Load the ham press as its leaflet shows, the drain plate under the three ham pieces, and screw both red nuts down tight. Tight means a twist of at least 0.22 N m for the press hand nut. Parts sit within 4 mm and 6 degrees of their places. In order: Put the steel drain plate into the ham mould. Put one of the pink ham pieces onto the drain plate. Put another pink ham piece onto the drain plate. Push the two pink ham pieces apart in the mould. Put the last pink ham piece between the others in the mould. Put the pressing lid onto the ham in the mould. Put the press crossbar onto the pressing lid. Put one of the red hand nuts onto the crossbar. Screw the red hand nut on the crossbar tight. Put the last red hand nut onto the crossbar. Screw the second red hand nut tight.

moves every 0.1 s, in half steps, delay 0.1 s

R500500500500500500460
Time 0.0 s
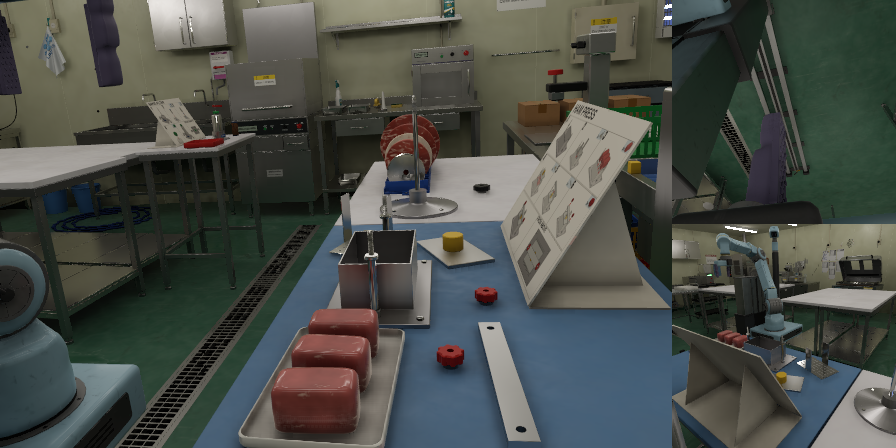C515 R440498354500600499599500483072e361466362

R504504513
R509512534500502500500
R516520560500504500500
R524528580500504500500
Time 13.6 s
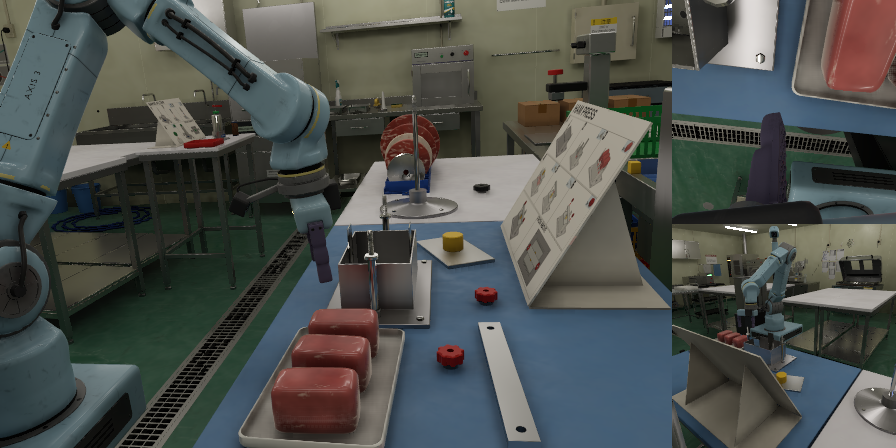C515 R487566430506600501502501400072e420469453

R490534477500536513500
R495516488500516509500
hold
R500500500500500500500
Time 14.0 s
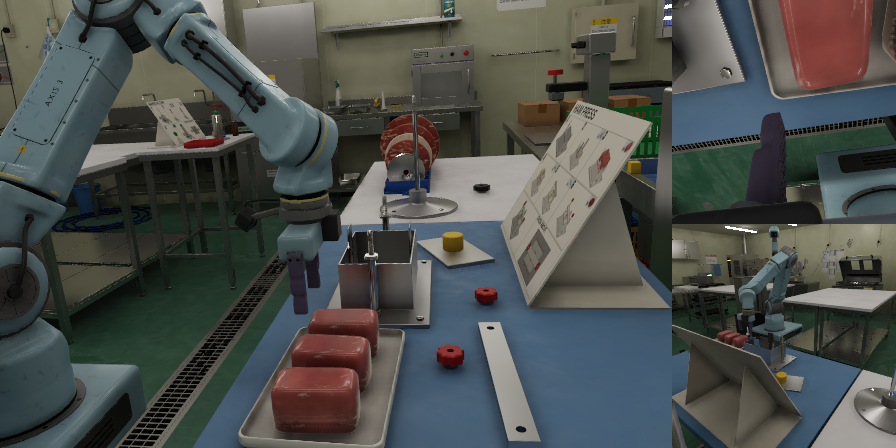C515 R486570427500600500485500401072e425473456

R500500500
hold
R502500501500500500490
R513506496
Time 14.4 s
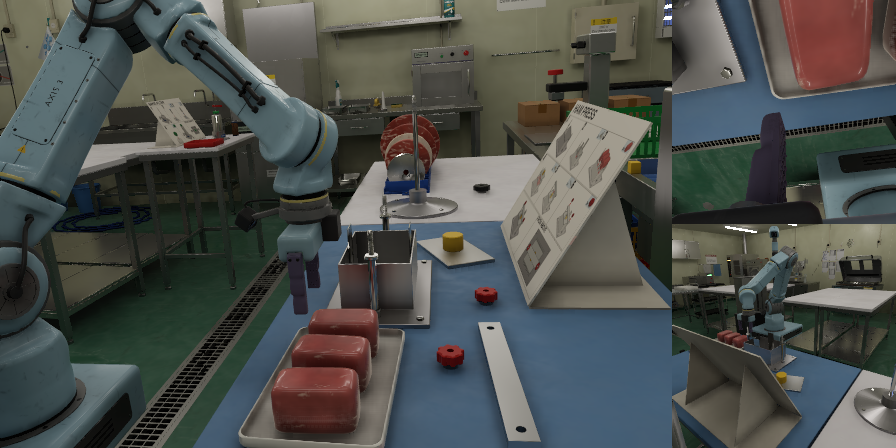C515 R486570427500600500485501401070e425473456

R529512492
R541516490
R542520488
R534526491
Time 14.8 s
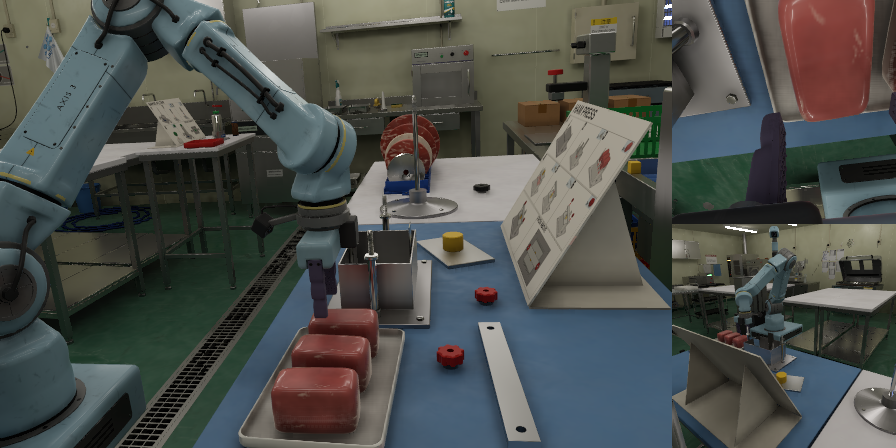C515 R494574425500600500485500401062e434477456

R522528493
R509524491
R502516492e512512506
R498508495e506508505
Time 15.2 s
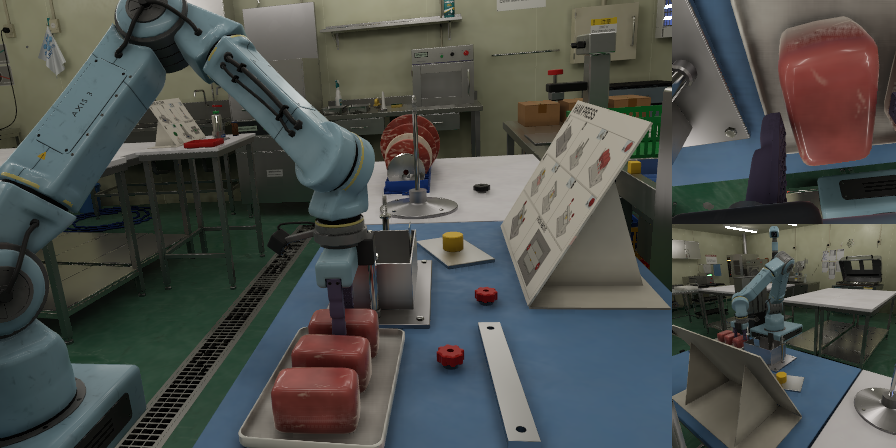C515 R496579423500600501485501401062e439481457

hold
hold
R500500500500500500480
hold
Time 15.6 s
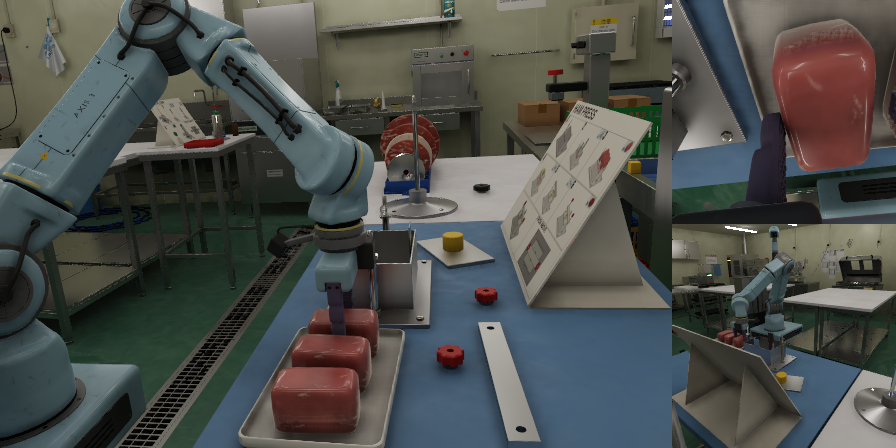C515 R496579423500600501485501401060e439481457

hold
hold
hold
hold
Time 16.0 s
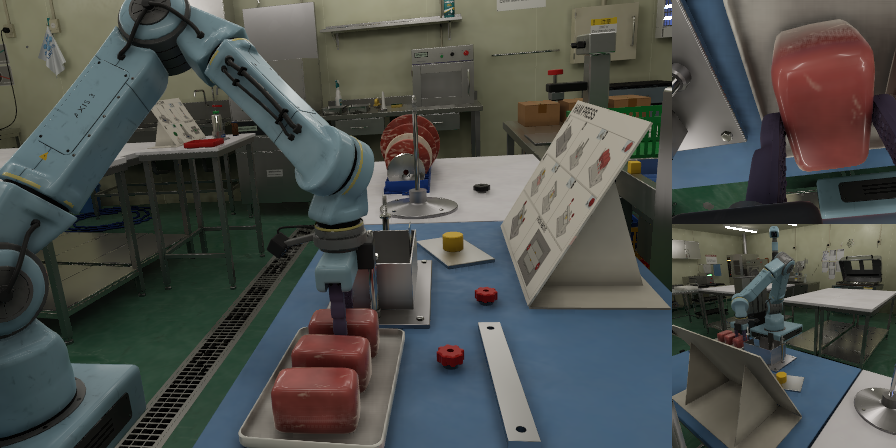C515 R496579423500600501485501401051e439481457

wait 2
R500480500
R501458503
R503434508
R504420513
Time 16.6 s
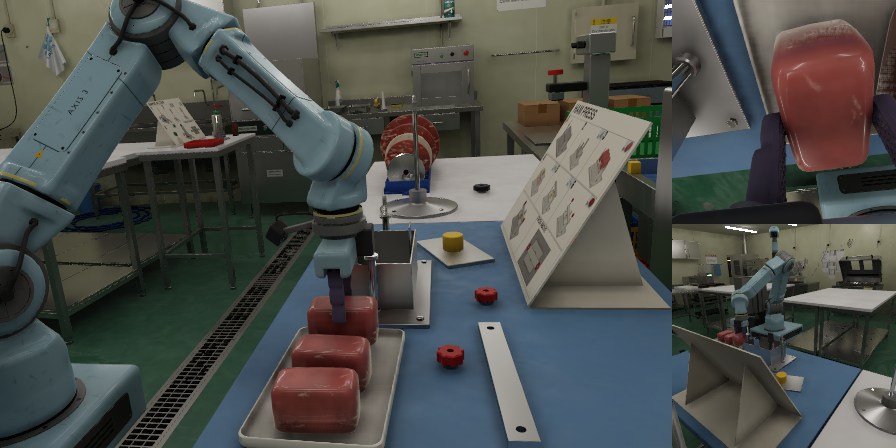C515 R497571423500600501485501401050e435478456

R505408516
R507402522e460472490
R509402527
R510412537
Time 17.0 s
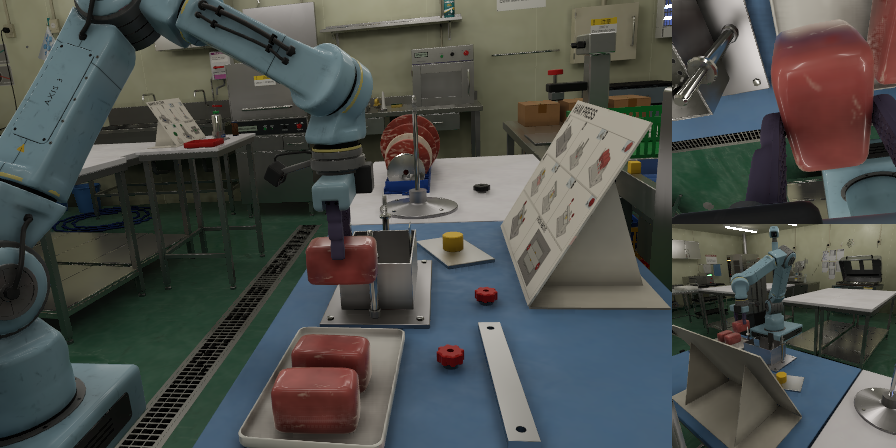C515 R498550428500600500485500401050e425471453

R517428554
R524454576499502502500
R527482591
R527502595e513534545
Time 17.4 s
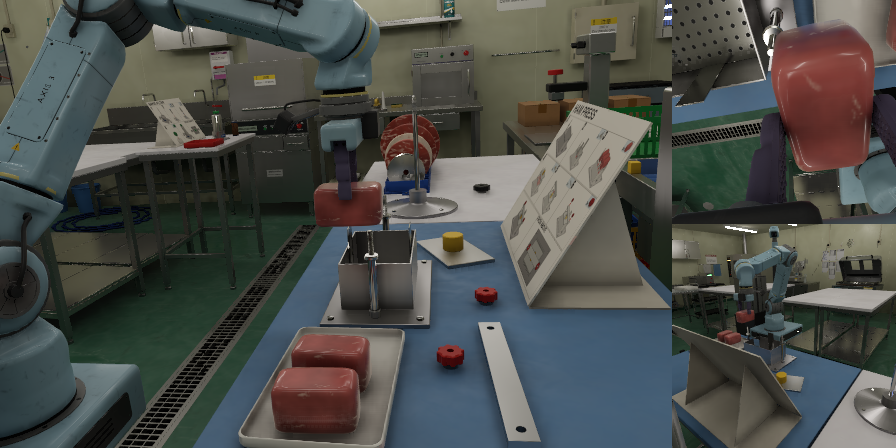C515 R502540444499600500484500401050e424472457

R529512596e515540549
R529518596e520542544
R529518596e522542541
R528518593e523544539
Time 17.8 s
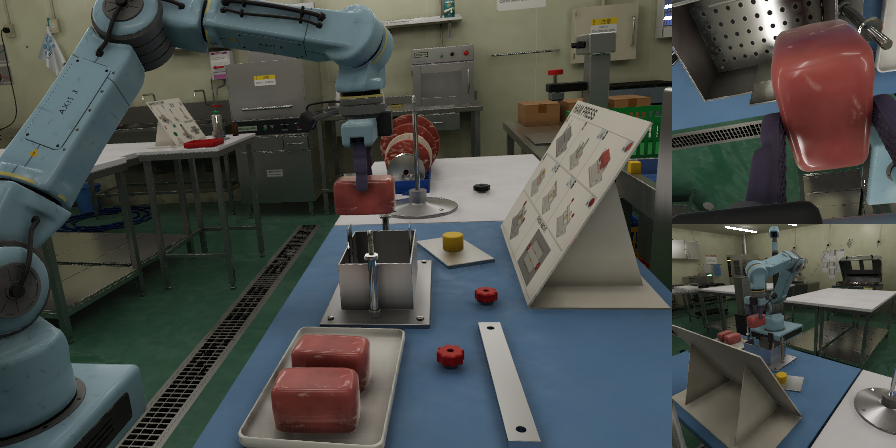C515 R509543465499600500484500401050e428481467

R525518590
R523518577501502498500
R517520554
R510520528
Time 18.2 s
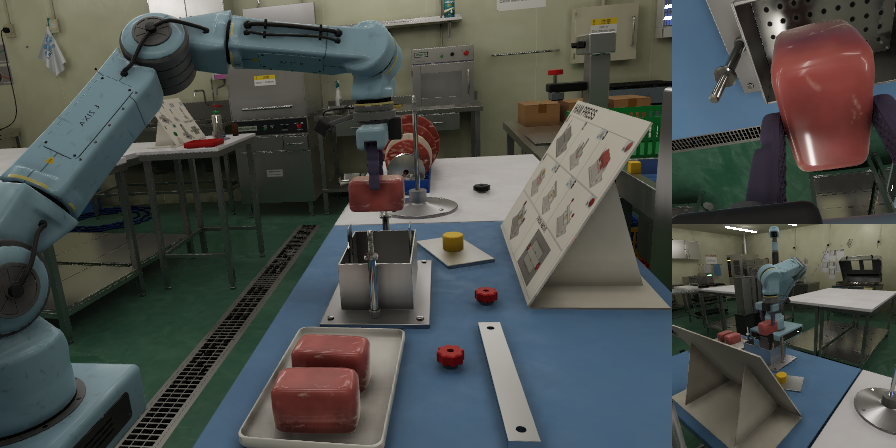C515 R513548482500600500483500401051e433490473

R504512509
hold
hold
hold
R499510497
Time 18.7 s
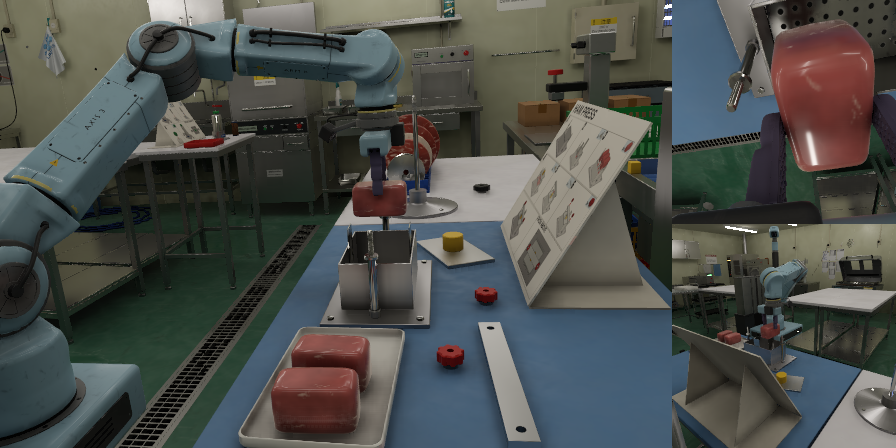C515 R514549483500600500483500401051e433491474

R499522497
R500534500
R500544500
R500556500
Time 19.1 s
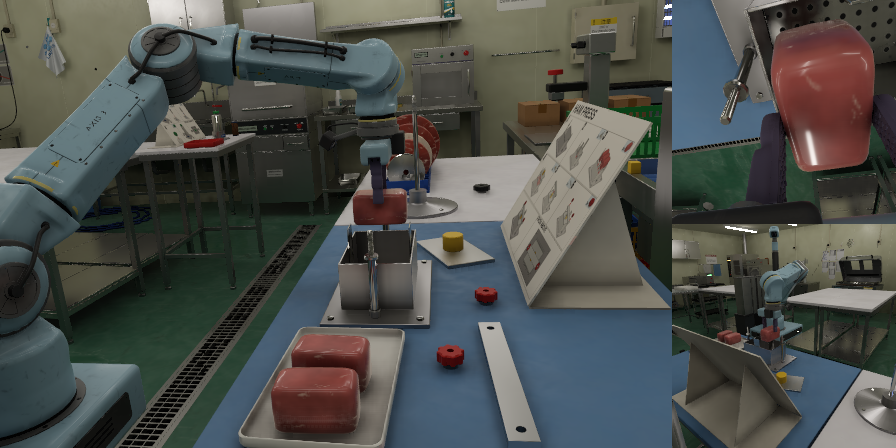C515 R514555483500600500483500401050e434494476

R500564500e507532522
R500568500e506534523
R500564500e509530518
R500552500e507524513
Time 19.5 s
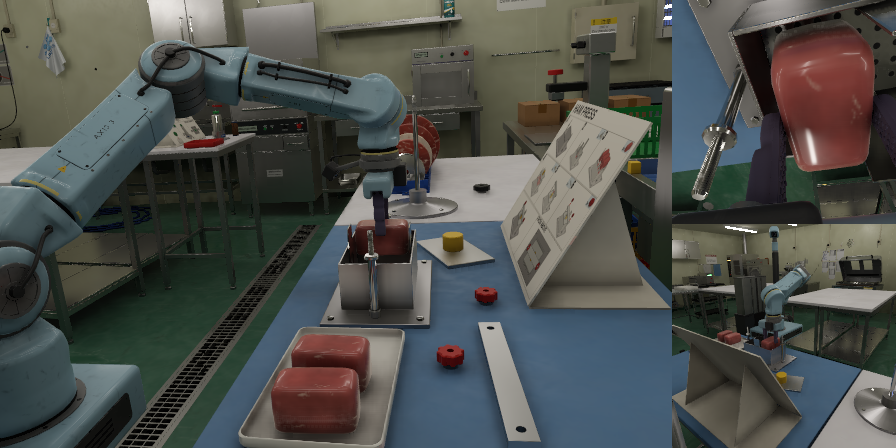C515 R514570483500600501483500401050e435500480

R498536499e504516509
R498516499e502508505
hold
hold
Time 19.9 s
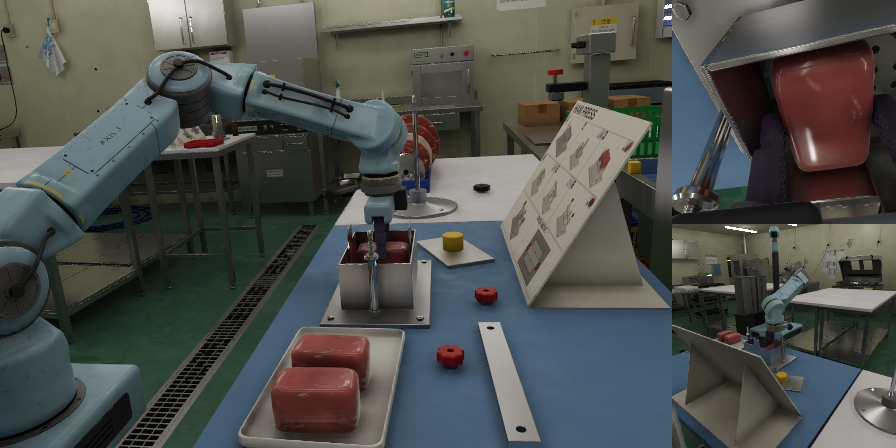C515 R514577483500600500483500401051e436503481

hold
R500500500500500500510
R500500500500500500506
hold
hold
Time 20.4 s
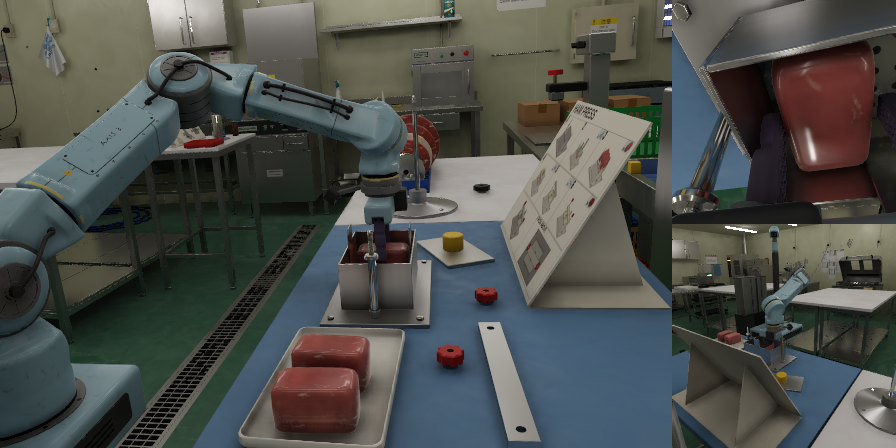C515 R514577483500600501483501401057e436503481

hold
hold
R500480500
R500458500500500500515
R495438488
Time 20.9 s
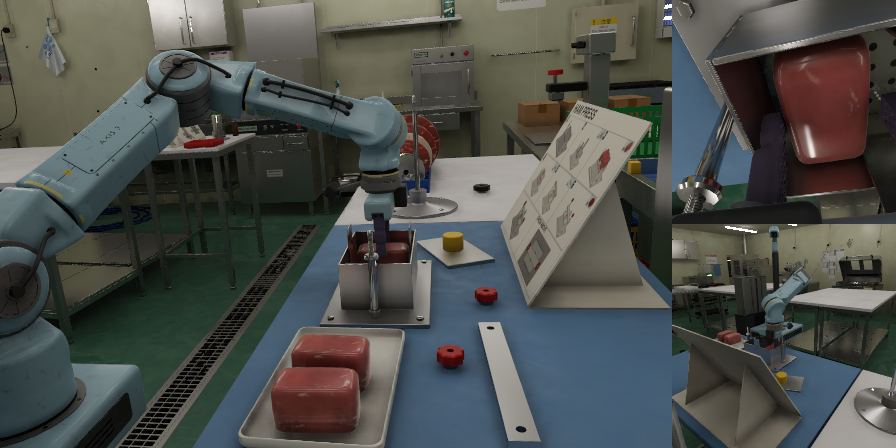C515 R514572483500600500483500401057e435500480

R488426471
R478422450
R472424433499502502500e470442466
R467430424
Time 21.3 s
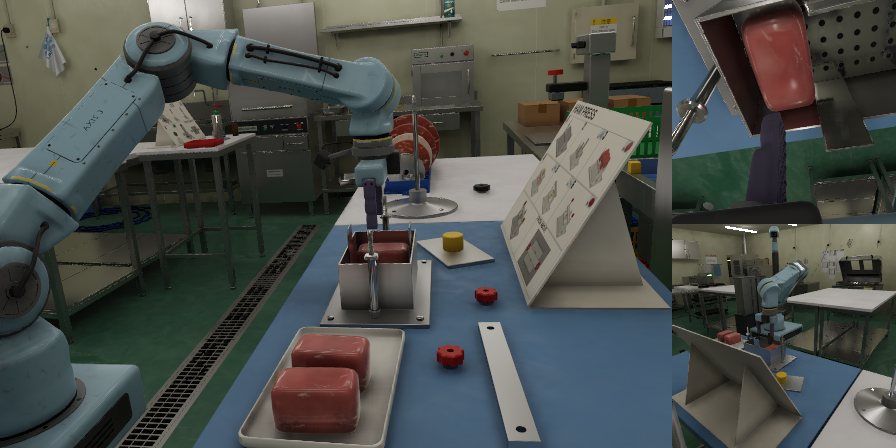C515 R510556472500600500482500402072e430488473

R466442419500502500500
R463470411500502500500
R460498403499502502500
R460522403e485472472
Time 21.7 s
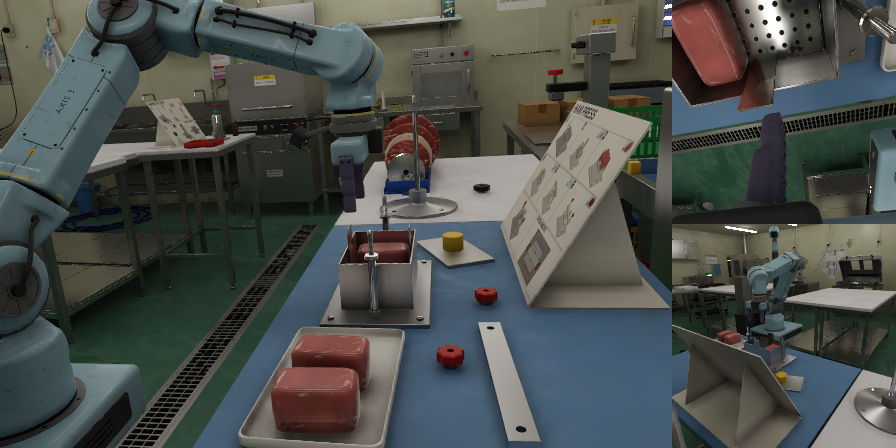C515 R502548453500600500481500402072e423477464

R460536407500502500500e491482477
R459544409e499484477
R462548408498504499500
R463548411
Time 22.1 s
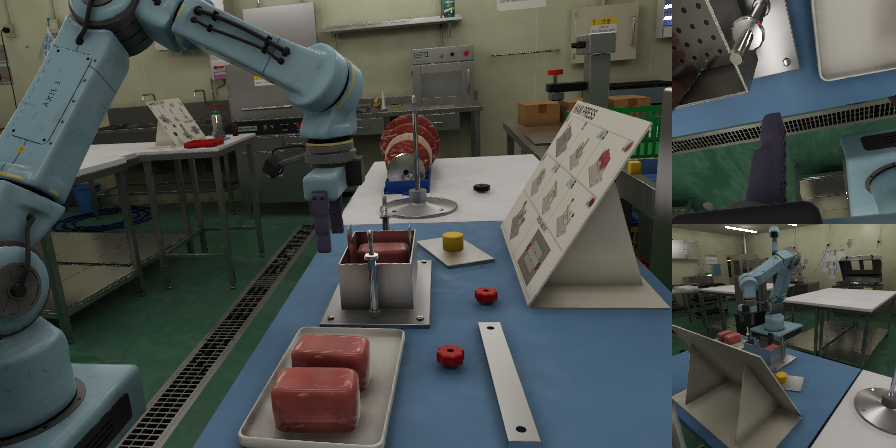C515 R493558433500600501479501402072e423473458

R461546410
R462544413499502502500
R466542419
R477530441500502500500e524500479
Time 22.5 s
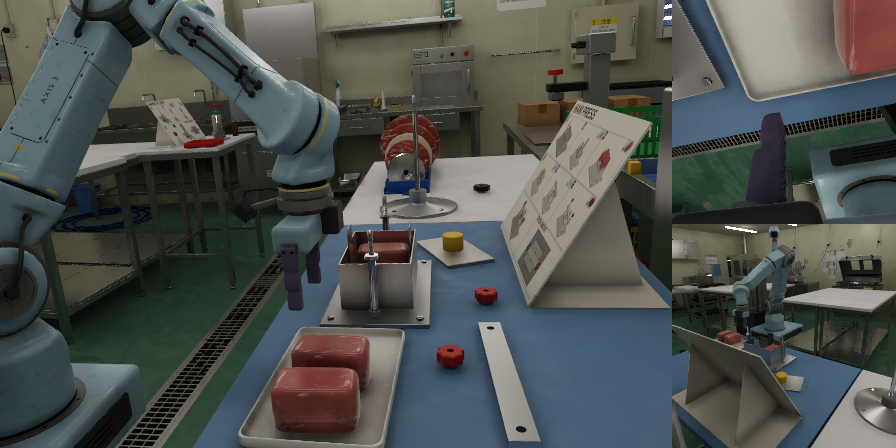C515 R485568414499600501478500402072e428471450

R485520460
R491510482
R497502494
hold
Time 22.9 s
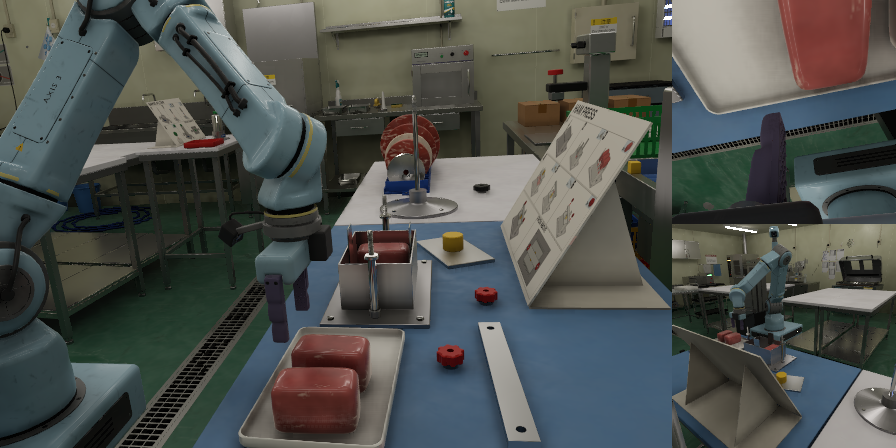C515 R483570408500600501478501403072e431471448

hold
R513506496500500500490
R530512491
R543518486
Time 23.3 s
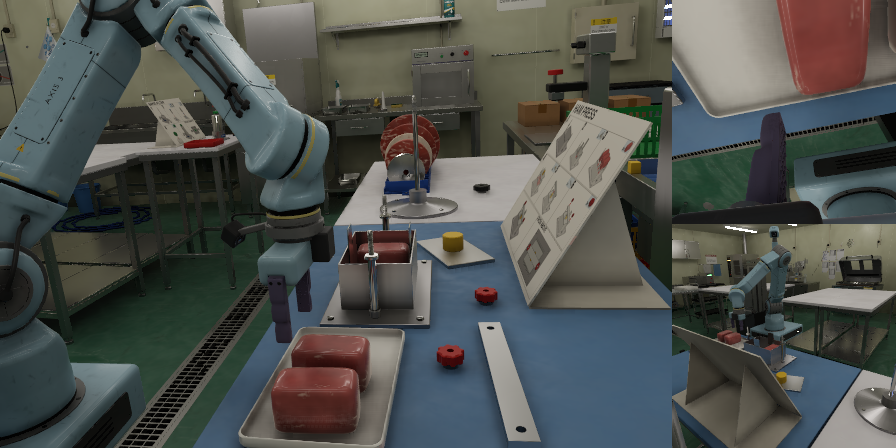C515 R486571407500600501478501403062e434473448

R544522485
R533526488498502499500
R520528492498502499496
R507524495500500500500
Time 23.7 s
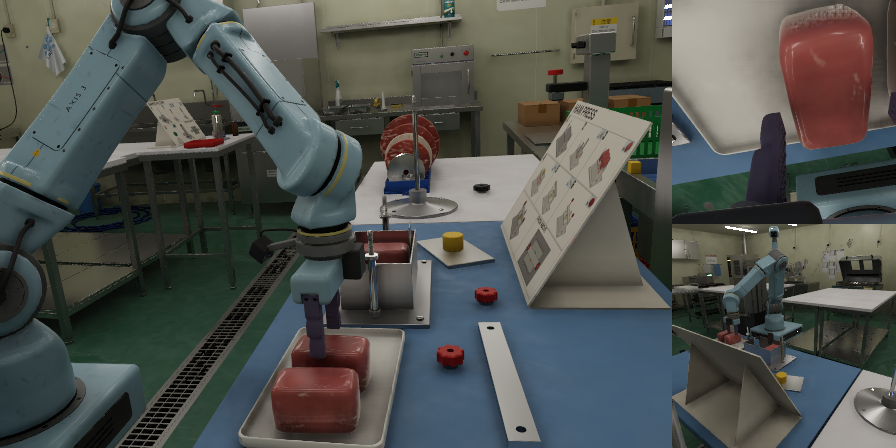C515 R493577405500600500477500403058e443478448

R502516492
R498508495
hold
hold
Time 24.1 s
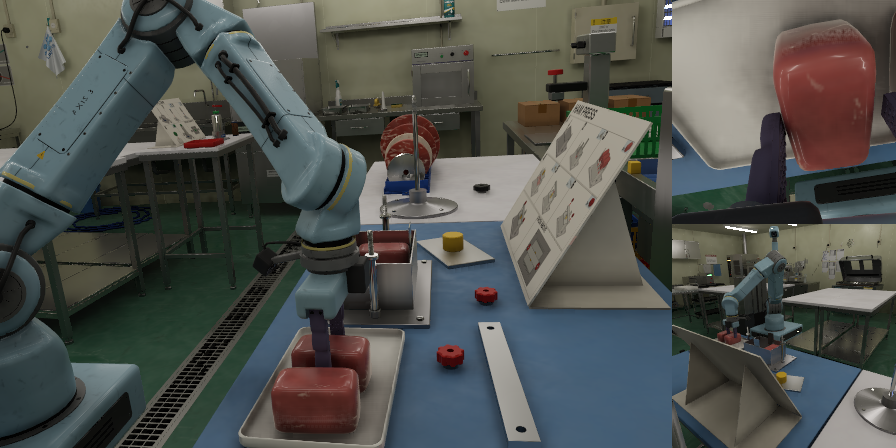C515 R493579404500600500477500403058e445479447

R500500500500500500484
hold
hold
hold
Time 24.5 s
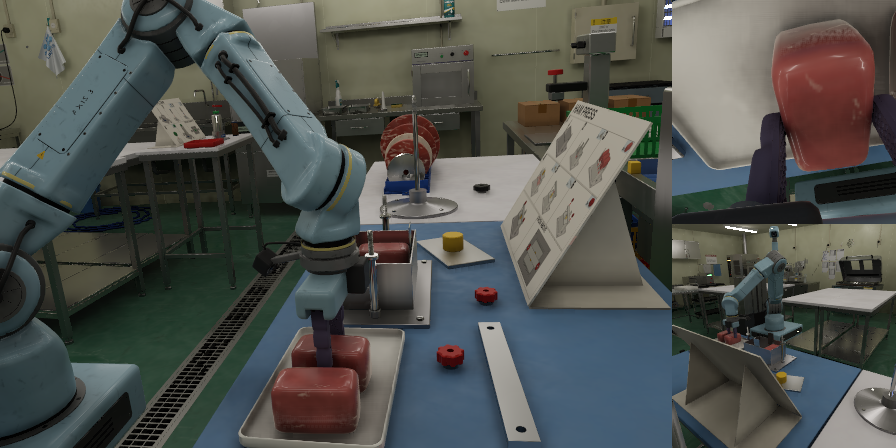C515 R493579404500600500477500403051e444479447

hold
hold
R501480503
R503458508
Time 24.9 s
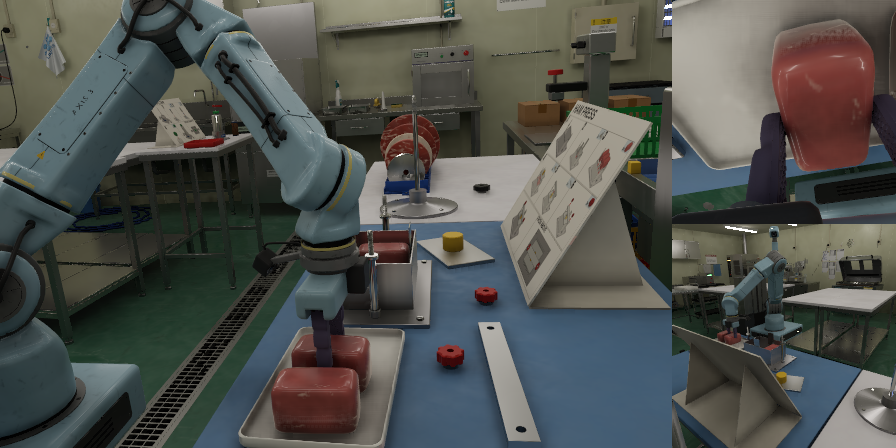C515 R493578404499600500477500403050e444479447

R509442527e463482515
R515434549500498500500e456484524
R519426564500496500500
R520424567
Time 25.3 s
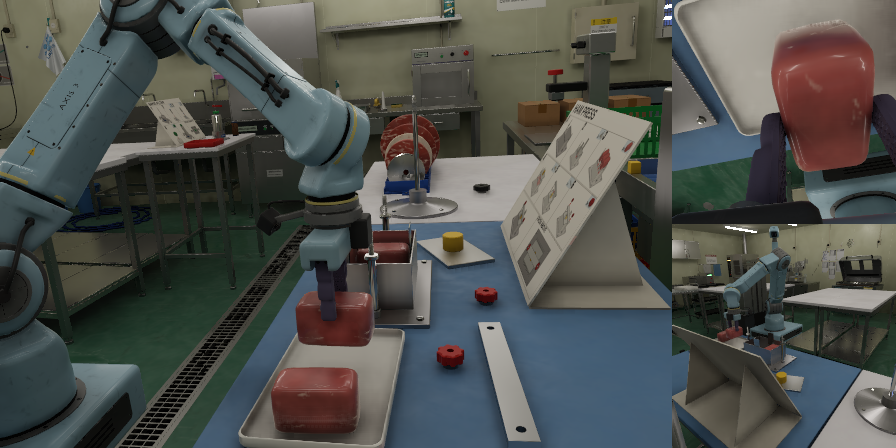C515 R496564413500600500478500402050e434474451

R520424569500498500500
R520424569500498500500
R520424569500496500500
R522428570e482498513
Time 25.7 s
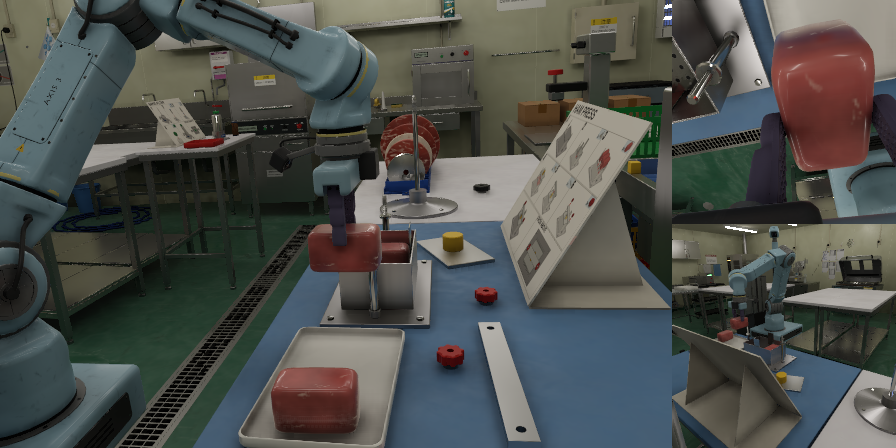C515 R500547429500600500480500402050e426472453

R524436576e491506518
R526450581500496500500e499512520
R527484586e509522530
R525522590502496501500e517534541
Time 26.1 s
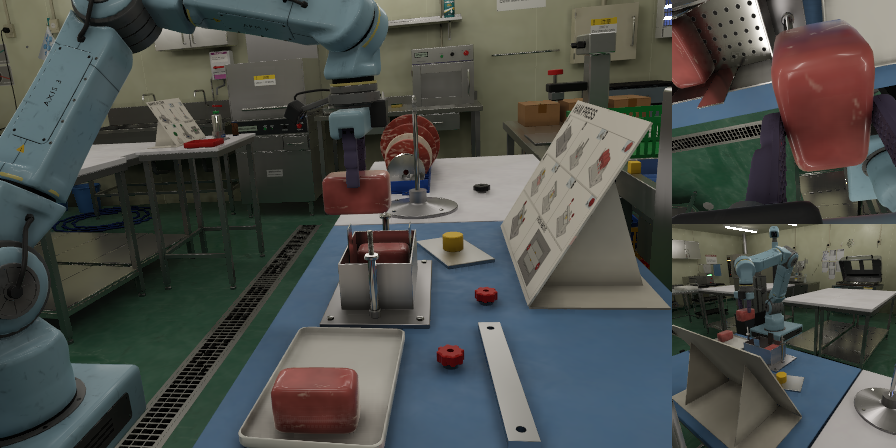C515 R506537446500600499482499402050e426474458

R524544584
R520548569
R514544546
R509534523
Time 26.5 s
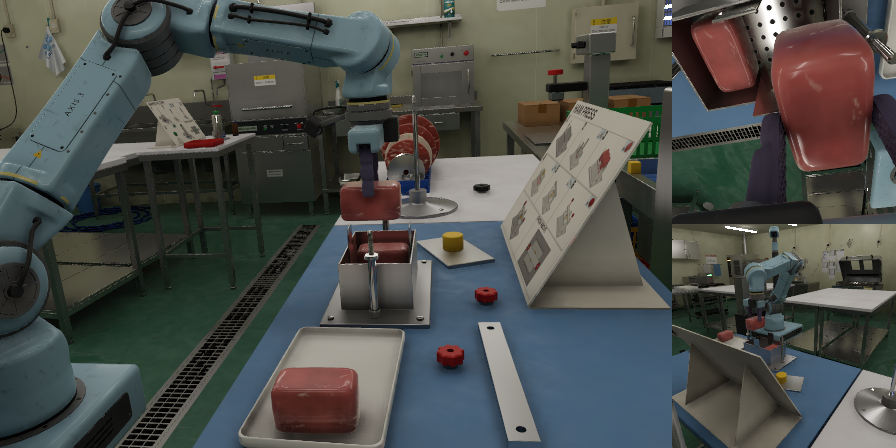C515 R510547462499600500483500401050e430482467

R502518505
hold
hold
R500498500498498499500
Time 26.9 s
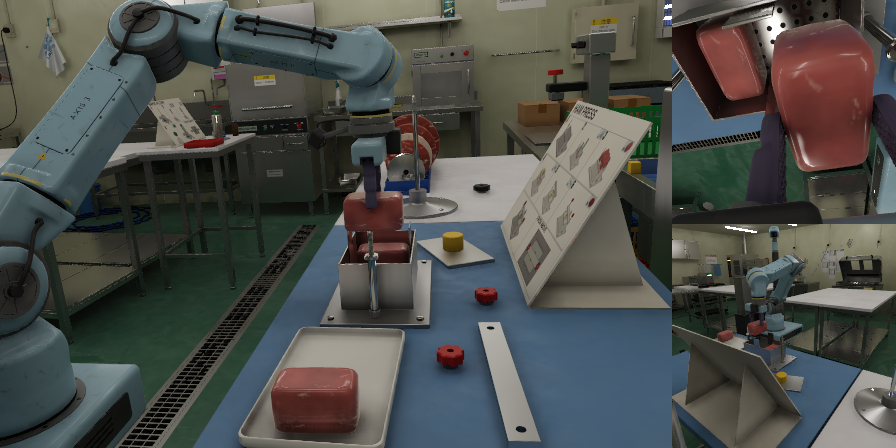C515 R510549463499600500483500401050e430484467

hold
R500500500500500500500
R501510498
R501520498
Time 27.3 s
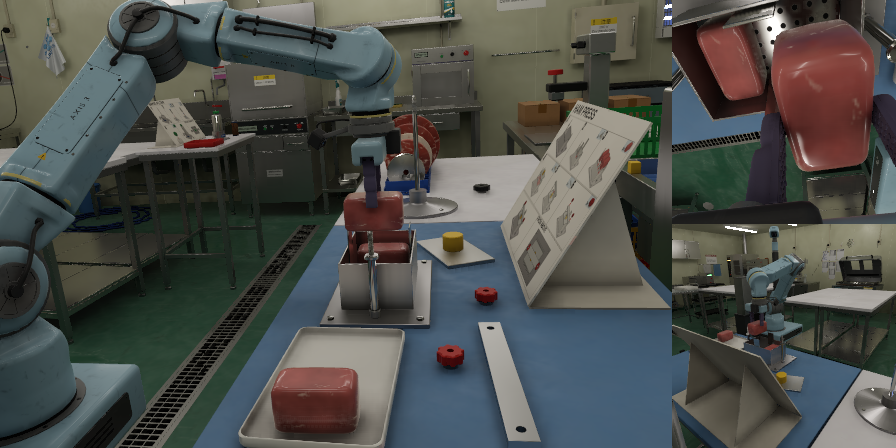C515 R510550462500600500483500401050e431484468

R500534500
R500544500
R500556500
R500564500e510530523
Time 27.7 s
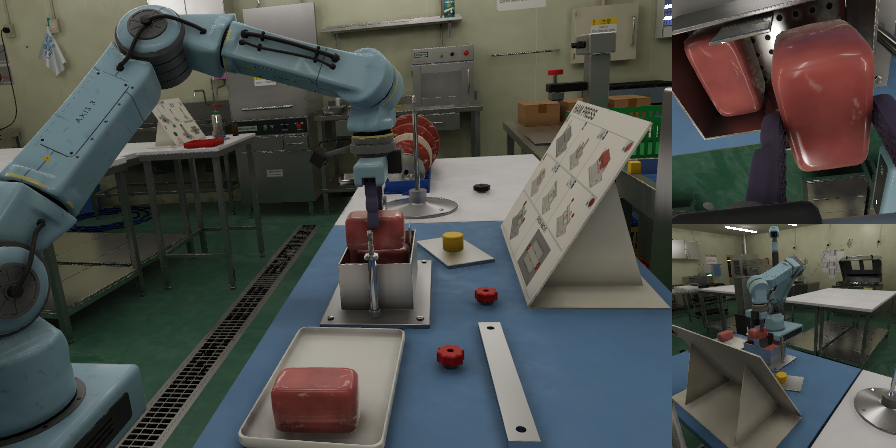C515 R511560462500600500483500401050e432487470

R500570500e512534524
R500568500e514532521
R500550500
R498534499
